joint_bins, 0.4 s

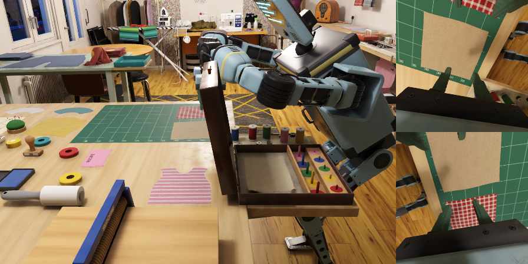R joints 140 7 -87 74 100 -98 -20, 555 5 106, 7 -2 -100, 100 -4 7, 50. L joints 135 28 -81 89 97 -102 -30, 557 131 106, 6 -1 -100, -100 4 -6, 50. Torso joints 295. Base. Camera 691 1332 523, -7 -92 -40, -100 9 -3

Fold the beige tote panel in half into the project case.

120 94 124 60 125 126 100 115 124 122 119 88 126 131 86 116 127 128 128 128
